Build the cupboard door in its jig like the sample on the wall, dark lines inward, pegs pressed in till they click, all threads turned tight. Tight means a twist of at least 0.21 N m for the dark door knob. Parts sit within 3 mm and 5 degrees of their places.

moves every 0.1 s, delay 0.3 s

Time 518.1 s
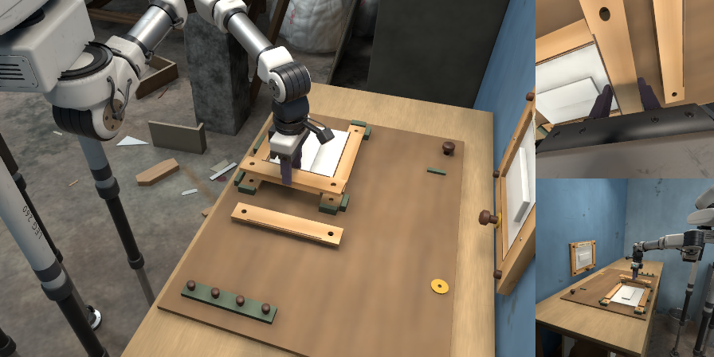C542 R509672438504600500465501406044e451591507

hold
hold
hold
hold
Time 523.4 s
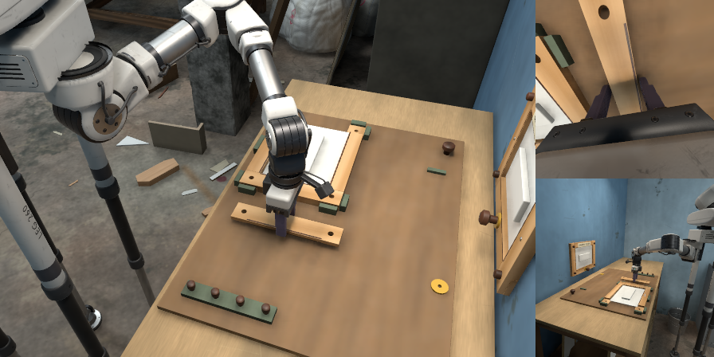C542 R505681412500600501466501406044e473596492

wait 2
R500492500
R501482501
R503469509
R506463520
R511472539501499501500
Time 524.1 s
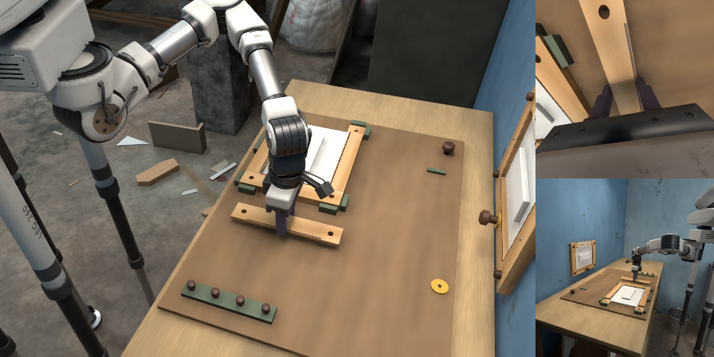C542 R505679412500600501466501406044e472594493

R515487554
R518497562
R518499565500500501500
R518500566
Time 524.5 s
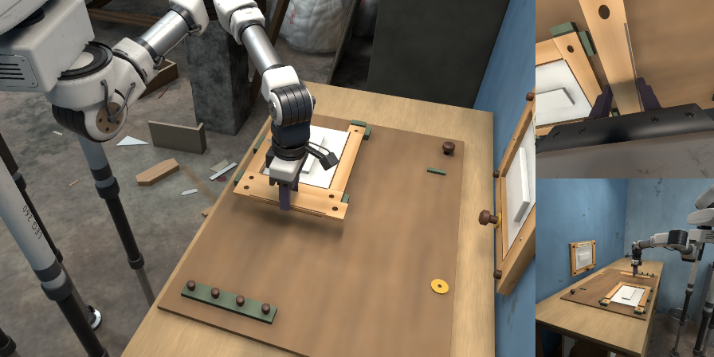C542 R509666426499600501467501406044e461590500

R518500565501500501500
R518500565
R518500565e483511510
R518500565501500500500
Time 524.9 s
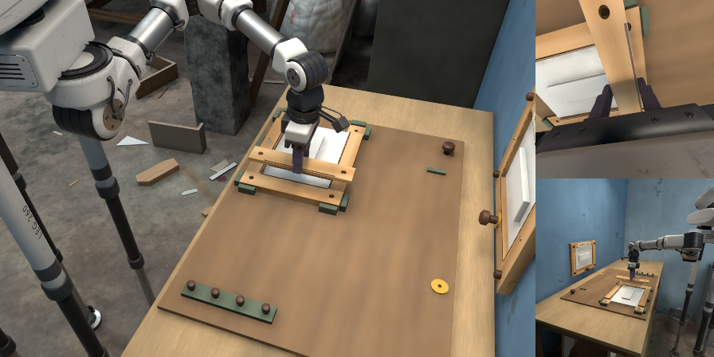C542 R516666450498600501467500406044e448593509

R518500565
R518501565
R517503562501500500500
R514513551
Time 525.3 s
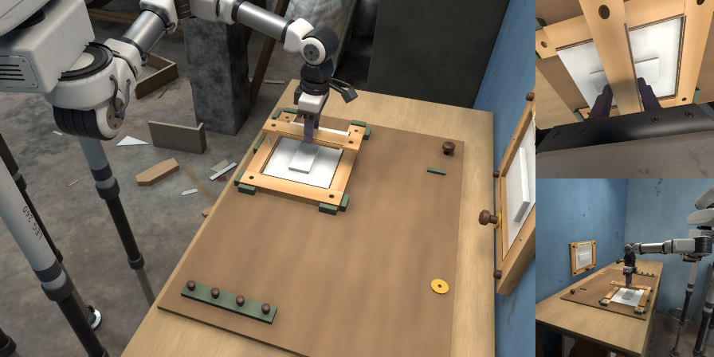C542 R524666478497600501466500406044e442597513

R511523536
R507524519
R503518506
R501509500
